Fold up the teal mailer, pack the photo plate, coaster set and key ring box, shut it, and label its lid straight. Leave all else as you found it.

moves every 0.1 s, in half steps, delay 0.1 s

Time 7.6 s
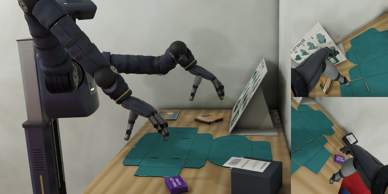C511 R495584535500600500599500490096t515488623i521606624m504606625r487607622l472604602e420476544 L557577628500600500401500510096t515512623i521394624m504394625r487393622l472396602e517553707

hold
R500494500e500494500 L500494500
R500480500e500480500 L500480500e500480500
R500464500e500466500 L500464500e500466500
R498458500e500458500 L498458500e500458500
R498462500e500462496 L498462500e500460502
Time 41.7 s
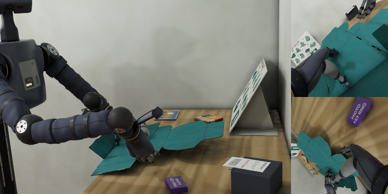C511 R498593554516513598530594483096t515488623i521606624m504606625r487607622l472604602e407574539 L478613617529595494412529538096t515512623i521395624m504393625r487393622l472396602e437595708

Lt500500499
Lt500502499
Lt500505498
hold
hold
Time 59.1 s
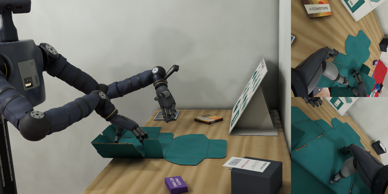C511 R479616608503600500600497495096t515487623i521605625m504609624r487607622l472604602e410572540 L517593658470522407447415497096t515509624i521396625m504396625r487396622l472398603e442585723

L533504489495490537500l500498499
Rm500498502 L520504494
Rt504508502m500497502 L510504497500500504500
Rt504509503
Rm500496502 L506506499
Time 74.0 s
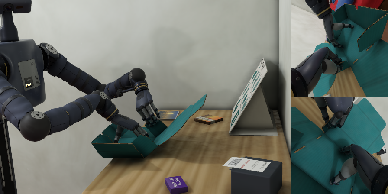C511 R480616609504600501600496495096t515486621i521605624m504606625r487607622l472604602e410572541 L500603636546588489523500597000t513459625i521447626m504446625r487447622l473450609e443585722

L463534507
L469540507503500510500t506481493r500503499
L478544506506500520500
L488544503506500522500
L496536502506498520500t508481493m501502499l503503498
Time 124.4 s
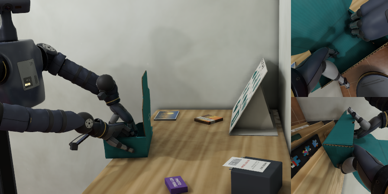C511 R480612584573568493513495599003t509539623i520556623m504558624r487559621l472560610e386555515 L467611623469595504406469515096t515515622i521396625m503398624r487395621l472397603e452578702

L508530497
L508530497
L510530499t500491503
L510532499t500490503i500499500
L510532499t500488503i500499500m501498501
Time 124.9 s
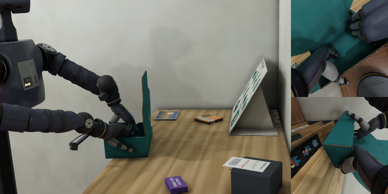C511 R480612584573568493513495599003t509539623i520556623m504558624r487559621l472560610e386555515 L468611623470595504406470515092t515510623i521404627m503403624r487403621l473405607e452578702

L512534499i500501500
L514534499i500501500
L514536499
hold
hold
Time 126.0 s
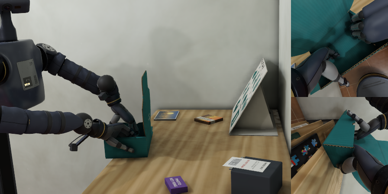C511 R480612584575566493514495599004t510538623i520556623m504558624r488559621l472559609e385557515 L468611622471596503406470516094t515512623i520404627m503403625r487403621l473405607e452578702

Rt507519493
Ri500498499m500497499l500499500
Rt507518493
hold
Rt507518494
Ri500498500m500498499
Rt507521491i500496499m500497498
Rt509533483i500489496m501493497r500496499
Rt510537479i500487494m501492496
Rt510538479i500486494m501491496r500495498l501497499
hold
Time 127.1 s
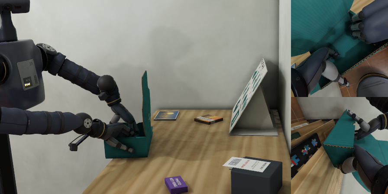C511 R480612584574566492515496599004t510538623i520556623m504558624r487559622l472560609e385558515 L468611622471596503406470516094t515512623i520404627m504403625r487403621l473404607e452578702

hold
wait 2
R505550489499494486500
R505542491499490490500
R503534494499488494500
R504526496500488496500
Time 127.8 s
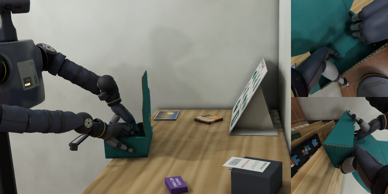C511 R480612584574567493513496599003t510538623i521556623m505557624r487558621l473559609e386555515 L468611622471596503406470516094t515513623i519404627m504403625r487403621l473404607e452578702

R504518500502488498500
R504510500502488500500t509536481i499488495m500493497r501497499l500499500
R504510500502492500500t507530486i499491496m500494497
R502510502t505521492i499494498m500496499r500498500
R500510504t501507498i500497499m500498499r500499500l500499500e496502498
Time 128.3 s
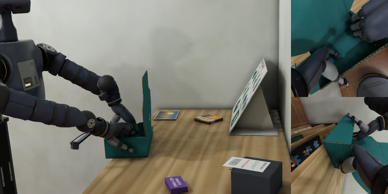C511 R480612584572569496507498600004t512539623i521557624m505557624r488558621l473558609e392543515 L469611622471596503406471516094t514513623i519404627m504403625r487403621l473404607e452578702

R502508504504496500500t500499500i501500500m500500499r499500500l500501500e494506499
Rt500498500i500501500m500502500r500502499l500502500
Rt500501499i500500499m500500499r500501499l500501500
R502508502t500500499i500501499m500501500r500502500l500502500
R504506502500498502500t500497499i500504500m500504500r500505500l500505500
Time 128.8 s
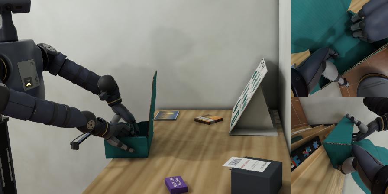C511 R480611584572569498506497600009t511535624i521559624m505559624r487559621l473559609e392543515 L469611622471596503406470516094t514513623i519404627m504403625r487403621l473404607e452578702

R504500502501500512500t502493500i500509501m500507501r500506501l499508500
R506496501502500520500t504492501i500511502m500507501r500505501l499507500
R508490501500500526500t503494501i499511501m499504501r500504501l500505500
R506488501501502528500r500503500l500503500
R506496501502502520500t501500500i500501500
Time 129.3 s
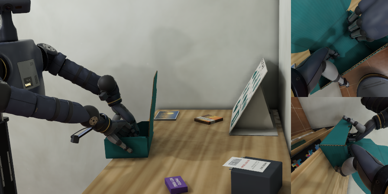C511 R479610585562578498506497600028t514527624i521571625m505567625r487566622l472568609e394541516 L469611622471596503406471516094t514513623i519404627m504403625r487403621l473404607e453578702

Ri500495500
Ri500493500
R508506495
Ri500496500
Ri500496500
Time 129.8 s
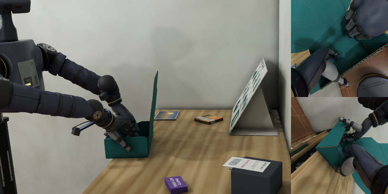C511 R478608585556583498507497600027t515526624i521570626m504567625r487568621l473570609e395540516 L469611622471596503406471516094t514513623i519404627m504403625r487403621l473404607e452578702

Ri500496500 L506534503
Ri500496499 L504530504
Ri500496499 L502524502
R508506497i500496499 L500520502t501488503i501499500r500499500l499498499
L498514502505500508500t501494502i501496499m500497500r500496500l499496498
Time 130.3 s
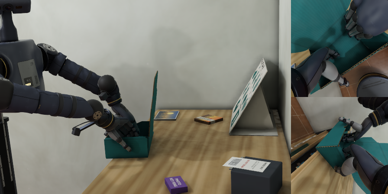C511 R478609585556583498507497600026t515526624i521568626m504567625r487568621l473570609e395540516 L468611622470595504406470516094t514511623i520403627m504402625r487403621l473404607e453578702

L496510502t501498501i501495499m500496501r500495500l499494497
L496504502t501501500i501494498m499495501r500494500l500493497
L494500503t501500500i501495499m499494501r500495500l500494497
L494494503500500502500t501501500m499494500
L494480503500500498500m499494500
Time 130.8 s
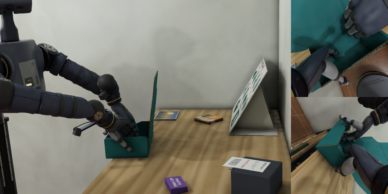C511 R479609585555583498507497600026t515526624i521567625m504567625r487568621l473570609e395540516 L467610622468595505407468516096t515511623i521396625m505397626r487395621l472398603e453578702

L496462500499500494500t501499500i500501500m500500499r500501500e516472501
L496442500499500490500t500498501m500503500l500501500e530446503
L500436502499504488500t500497501i500501500m500505500r500504500l500503502e535434509
Ri500499500 L507450507497516490500t499494502m500501501r500503500e524448520
L513470513495528494500t500487502i500501500m500501500r500504500l500503502
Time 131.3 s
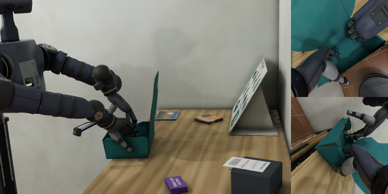C511 R479609585555583498508497600025t515526624i521566625m504567625r487568621l473570609e395540516 L467599623476597505405475517096t515510624i521401626m504396625r487396621l472398603e458568703

L517482514495536494500t500497500i500498499m500504500r500503500
Ri500500499 L518482516495536494500t500499499r500505500l500503502
L518482516497536494500t500501499m500505500l500503501
L517482514497536494500t500497500i500500498m500505500r500505500l500503501
Rt500501500 L517482514495536494500t500497500i500502498m500505500l500501500
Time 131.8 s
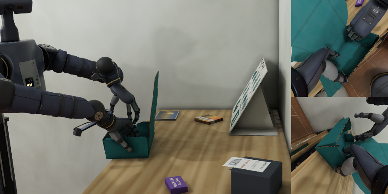C511 R479609585555583498507497600026t515526624i521566625m504567625r487568621l473570609e395540516 L471592627483598508413482546085t515503625i521405627m504400625r487403621l473403606e459563713

Ri500500501 L518482516495534494500t500496500i500505498m500505500r500505500l500504502
L518482516495534494500t500496500i500501499m500505500
L518484516495534492500t500496500i500504500m500505500r500505500l500506503
L515492515499534488500t500496500i500504500m500505500
L513498511501532484500t500496500i500503500m500501500r500505500l500505501
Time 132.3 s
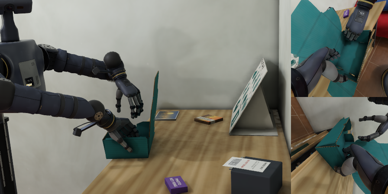C511 R479609585555583498507497600026t515526624i521568626m504567625r487568621l473570609e395540516 L476587631492599508433489573073t515497625i521409625m504409625r487409621l473408608e458559722

L511504509500530482500t500482499i500509500m500505499
L511508511502528480500t500496500i500505500m500505500r500505500l500502500
L511510511502528480500t500499500i500504500m500505500l499499499
L511510509502530480500t500498500i500502500m500501500r500505500l499501499
L511510509502530480500t500486499i500507500m500502500l499500498
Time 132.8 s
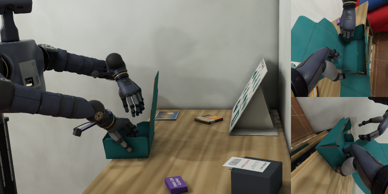C511 R479609585555583498507497600026t515526624i521568626m504567625r487568621l473570609e395540516 L480588634512599509455497589056t515488625i521418625m504416625r487416621l474417611e455559729

Rt499501500i500499499 L511508511502528480500t500496500i500505500m500505500r500505500l499498498e490492525
L511508511502528478500l499502498
L511508511502530478500t500502500i500503500m500505500r500505500l499501499
Rt500501500 L509510511502530480500m500505500r500503500l500504500
L511510511502528480500t500495500i500503500m500501500r500504500l500506500
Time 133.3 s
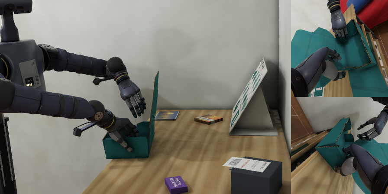C511 R479609585555583498507497600026t514526625i521568625m504567625r487568621l473570609e395540516 L484590637534594505482501598045t515482624i521424625m504421625r487423621l473420609e452558735

L511510511502528480500t501482496i500509498m500504499l500505500
L511512511502528480500t500496500i500504500m500505500r500504500l500505500
L509522509501522484500
Rt501501500 L507536505501514490500t499504502i500501501m500504501r500504500l500504500
Ri500498501 L502548504t500499500i500501500m500501500
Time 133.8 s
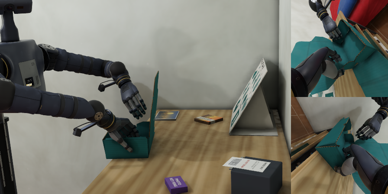C511 R479609585555583498507497600026t514526625i521568625m504567625r487568621l473570609e395540516 L488594639551586496507500600030t515474624i521430625m504428625r488428621l473427609e449558742

L500554500t501489498i500506499m500502499r500504500l500503500
Rt501502499 L500556500t500498500i500502500m500504500
L498552500t500495499i500503500m500502500
Ri500499499 L498532500t501487496i500508498m500505499
L500510500t499503501i500499500m500502500
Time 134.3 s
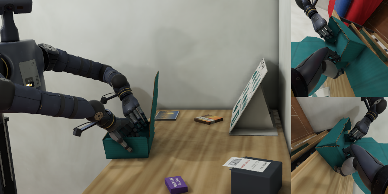C511 R479609585555583498507497600026t515526624i521567626m504567625r487568621l473570609e395540516 L488608639553585495510500600021t516469624i521434625m504432625r488433621l473431609e446564742

Li500497501
Lm500499501
Rt500501500 L500500500
hold
L498498500
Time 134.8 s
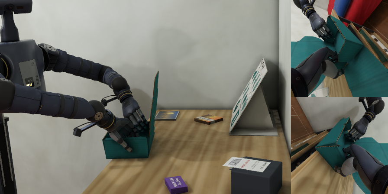C511 R479609585555583498507497600026t515526624i521567625m504567625r487568621l473570609e395540516 L488609639553585495510500600023t515472625i521434626m504434625r488433621l473431609e446564742

L494496501
L494496503
hold
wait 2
Lt500494500i500506500m500505500r500504500l500505500
hold
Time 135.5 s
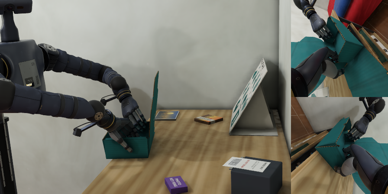C511 R479609585555583498507497600026t515526624i521567625m504567625r487568621l473570609e395540516 L487609640553585495510500600023t515472625i521434626m504434625r488433621l473431609e445564742

Lt500494500i500506500m500505500r500504500l500505500
Lt500495500i500506500m500505500r500504500l500505500
Lt500495500i500506500m500505500r500504500l500505500
Lt500495500i500507500m500506500r500504500l500505500
Lt500495500i500507500m500506500r500504500l500505500
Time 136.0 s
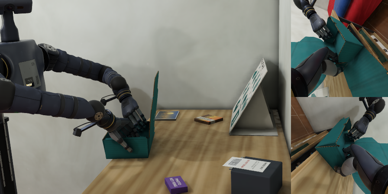C511 R479609585555583498507497600026t515526624i521567625m504567625r487568621l473570609e395540516 L487609640553585495510500600006t515463625i521443626m504442626r488440621l473439609e445564742

Rt500502501 Lt500495500m500506500r500504500l500505500
Lt501494498i500505498m500501499r500509500l500509500
Lt502487495i500506498m500502498r500509500l500507500
Lt503480491i499507496m500503497r500502499l500502499
Rt500500499 Lt503478491m500503498r501503499l501502499
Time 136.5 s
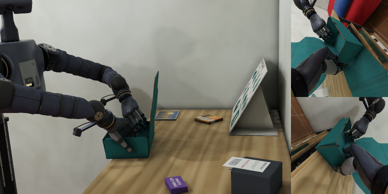C511 R479609585555583498507497600025t515527625i521568625m504567625r487568621l473570609e395540516 L487608640553585495510500600000t515463625i521450625m504447625r487448623l472448610e445564742

Rt500499499 L500502500498500504500
L501508494499500512500t502481493i500506497r501502499l501501500
L499514492502500518500i500506497r500503498
L498522496502500520500i500506497
L498522500501500516500m500501500r500501500l499501500
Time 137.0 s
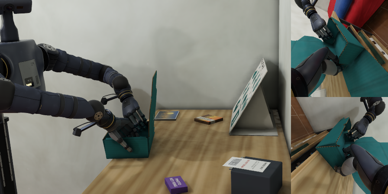C511 R479609585555583498507497600026t515527624i521568625m504567625r487568621l473570609e395540516 L487609639547588495510500599000t514462625i521450625m504448624r488448621l473448610e447564740

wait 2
Lt503481493l501502499
hold
Ri500498499 L500510500t502488497i500504499l501501500
L500508500t500498500i500501500m500501500r500501500l499500500
Lt500501500i500499500m500499500r500499500l500498500
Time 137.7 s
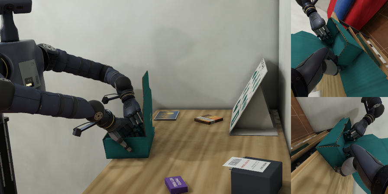C511 R479609585555583498507497600026t515527624i521567625m504567625r487568621l473570609e395540516 L486611638541591496510500599000t514462625i521449626m504448624r487448622l473449610e447563740

Ri500498500 L500504500t500502499i500498500m500497500r500497500
L500500500t500499499i499500500m500499500r500499500l500499500
L500496500t501499500i500497501m500499500r500499500l500499500
L500494500t501504499i500489500m500494500r500492500l499492500
L500494500t501510499i500482499m500489500r500489500l500486500
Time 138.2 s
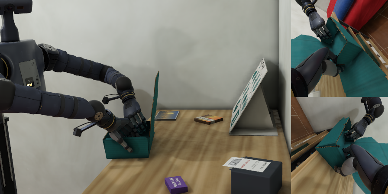C511 R479609585555583498507497600026t515526624i521567625m504567625r487568621l473570609e395540516 L486611639540591496510500599003t514465625i520449626m504446624r487446622l473447609e447563740

L500492500t501504500i500491500m500495501r500494500l500492500
L500484500t500507500i500491500m500492501r500492500l500490500
Ri500499500 L500474500500500502500t500505500i500495500m500493501r500493500l500492500
L502466500500500504500m500493500r500493500l500493500
L504460502500500504500i501497500m500496500l500496500e510474501
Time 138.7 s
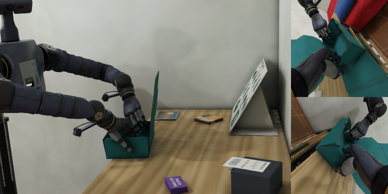C511 R479609585555583498507497600026t515526624i521567625m504567625r487568621l473570609e395540516 L486608639540592496510500599026t515474624i520432626m504433625r487433622l472431610e448562740

L502458502501500506500t500504500i501496500m500496500r500496500l500496500
Ri501500500 L502456500501500506500t501506500i500495500m500494500r500495500l500495500
L502458500501500506500i500495500r500495500l500495500
L502462500501496506500t500505500i500495500m500495500r500495500l500496500
Ri499500500 L498474500497486508500t500504500r500496500l500496500
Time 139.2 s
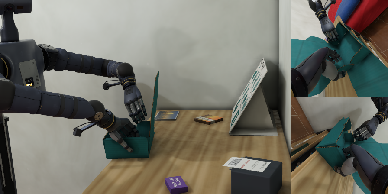C511 R479609585555583498507497600026t515526624i522567625m504567625r487568621l473570609e395540516 L487596639535594496510500599041t515481624i521425626m504425625r487425622l473423610e451556739

L492484499495476512500t500505500i500495500m500495500r500495500l500495500
L488492499493470515500
L486494497493468513500t500505500i500495500m500495500r500495500l500496499
Rt500501500i500499500 L486496499493468513500
L486494499493468513500t500505500i500496500m500496500r500496500l500497500
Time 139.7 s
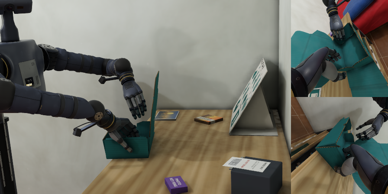C511 R479609585555583498507497600026t515526624i521568625m504567625r487568621l473570609e395540516 L484592639525597498488505599054t515487624i521419626m504419625r487418622l473416609e450556740

L486494499493468515500l500499501
L486496497493466515500t500505500i500496500m500495500r500496500l500498500
L486496497493466513500t500503500
L488496499493468513500t500505500i500495500m500495500r500495499l500494498
L486494499493468515500t500503500l500495499
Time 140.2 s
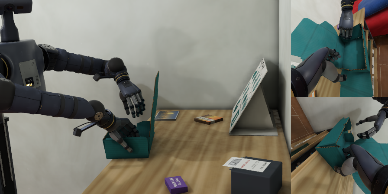C511 R479609585555583498507497600026t515526624i521567626m504567625r487568621l473570609e395540516 L480591638513599498457508590066t515494624i521413626m504412625r487413622l473413609e450558739

L488496499493466513500t500505500i500495500m500496500r500495500l500494498
L488500499495466507500l500498499
Rt500502500 L490504499496466502500t500505500i500495500m500495500r500495500l500497499e503508490
L490506499498466500500l499495498
L492508501500464498500t500505500i500495500m500495500r500495500l499493497
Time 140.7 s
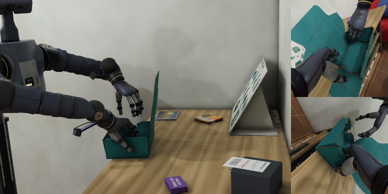C511 R479609585555583498507497600026t515526625i521568626m504567625r487568621l473570609e395540516 L477591638506600494431508571079t515500624i521406626m504407625r487406622l473408608e450561737

L492510501500464498500
L492508499498464498500t500505500i500496500m500495500r500495500l500495498
Ri501498499 L492508499498464496500
L492508499500464496500t500504499i500496499m500495500r500496500l500496498
L492508499500464496500
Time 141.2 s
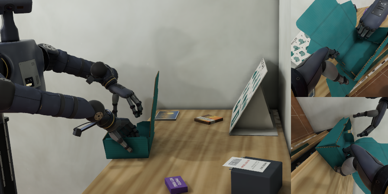C511 R479609585555583498507497600026t515526625i521567625m504567625r487568621l473570609e395540516 L475593638510599495411511544093t515507624i521399626m504399625r487399622l473400605e451566730

L492508499500464498500t500504499i500496499m500495500r500495500l499497498
L492508499500464498500e508516457
Ri499499500 L494506499500470498500e509510463
Rt500501499 L496504498500484498500
L498502500
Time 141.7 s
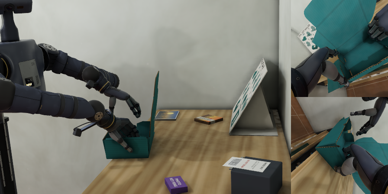C511 R479609585555583498508497600026t515526625i522567625m504567625r487568621l473570609e395540516 L473595638513599498402514512096t515512623i521395625m503394626r487393622l472399604e453571720

hold
hold
L500512498
Rt500501500 L500526498t501499500i499500500r500502500l500498499
L500530498t501495502i500503501m501502500
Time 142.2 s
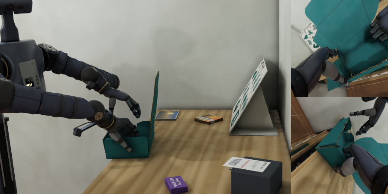C511 R479609585555583498507497600026t515526624i521567625m504567625r487568621l473570609e395540516 L472596638514599498402514510096t515512623i521396625m503393626r487393622l472399604e453572719

L500524500t500498501i500502501m501504500r500503500l499500500
L500520500t500498501m500504500r500503500
L500516498t500498501i500502500m500503500r500503500l500503501
L500514500t500492502m500500501r500504500
Rt500502500 L502514500t500478504i500506502m500503501l500501501
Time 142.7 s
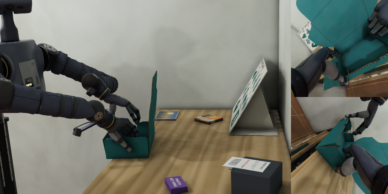C511 R479609585555583498507497600026t515526624i521567625m504567625r487568621l473570609e395540516 L472602637514599498402514511095t515510624i521400626m504398625r487397622l472399604e452574720

L504514500t500486503i500501500m500501501
L502512500t501495501i500497499m500502500r500501500l500501501
Rt500502500i501498500 L502506500t500501500i500498500m500501500r500502500
L502504500t500499500
Lt500496500i500502501m500502500l500501500
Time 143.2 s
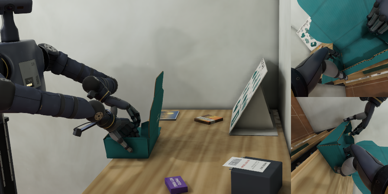C511 R479609585555583498508497600026t515526624i521568625m504567625r487568621l473570609e395540516 L473604637514599498402514511080t515496627i521403627m504399626r487401622l472401605e451575720

Ri500498500 L500502500t500495500i500502501
Lt500495500i500503501m500502500
Lt500495500i500503501m500502500r500501500
Lt500494500i500503501m500502500r500502500l500501501
Lt500494500i500503501m500502500
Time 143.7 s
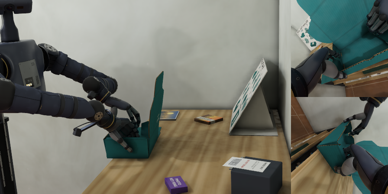C511 R479609585555583498508497600026t515526625i521567626m504567625r487568621l473570609e395540516 L473605637514599498402514511071t515490627i521406628m504402626r487402622l472402605e451575720

Lt501494499i500503500m500502500
Ri499498499 Lt501494499i500503500m500502500
L500492500t501493499i500504500m500503500r500502500l500502501
L498478500t501492498i500505499m500505499r500504500l500503501
L502468500t500496499i500503499m500503500r500503500l500502501
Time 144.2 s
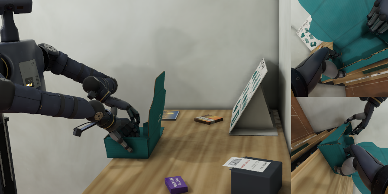C511 R479609585555583498508497600026t515526625i521567625m504567625r487568621l473570609e395540516 L473604637514599498402514511058t516482626i521412628m504405626r487404622l472404606e451575720

L510464499502504502500t499509500i500495499m500499500r500499500l500499499
L526464500503508506500t499518500i500493499m500499500r500501500l500501500e514470505
Ri501497500 L542464498501514508500t500527499i500486498m500491500r500492500l500494497e515462515
L540472500501514508500t500522499i500488499m500490500r500491500l499491496
L520486500i500491499
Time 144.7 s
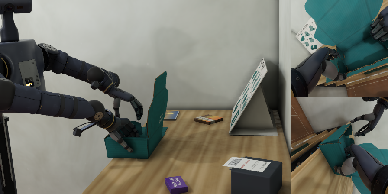C511 R479609585555583498508497600026t515526625i521567625m504567625r487568621l473570609e395540516 L478595637510599499402510517075t515496626i521407626m504405626r487405622l473407608e454569721

Ri500498499 Lt500504499
Rt500502499
hold
hold
hold
L498502500
